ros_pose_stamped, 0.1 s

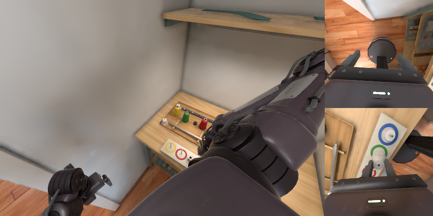R 148 -394 933, 0 0 -100, -69 73 0, 34. L 365 84 982, 0 0 -100, 0 -100 0, 110. Base. Head -43 45. Camera 112 -58 1586, 51 -48 -71, -68 -73 0
right_pose: {position: {x: 0.1477, y: -0.3939, z: 0.9333}, orientation: {x: -0.369, y: 0.930, z: 0.002, w: 0.000}}
right_gripper: {position: 0.0342}
left_pose: {position: {x: 0.3655, y: 0.0841, z: 0.9816}, orientation: {x: -1.000, y: 0.000, z: 0.001, w: 0.001}}
left_gripper: {position: 0.1100}
base: {forward: 0.0000, left: 0.0000, turn_left: 0.000}
head: {pan: -0.752, tilt: 0.787}

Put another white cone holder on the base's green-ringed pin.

right_pose: {position: {x: 0.1478, y: -0.3940, z: 0.9048}, orientation: {x: -0.369, y: 0.930, z: 0.002, w: 0.000}}
right_gripper: {position: 0.0261}
left_pose: {position: {x: 0.3654, y: 0.0841, z: 0.9816}, orientation: {x: -1.000, y: 0.000, z: 0.000, w: 0.000}}
base: {forward: 0.0000, left: 0.0002, turn_left: 0.000}
head: {pan: -0.749, tilt: 0.785}
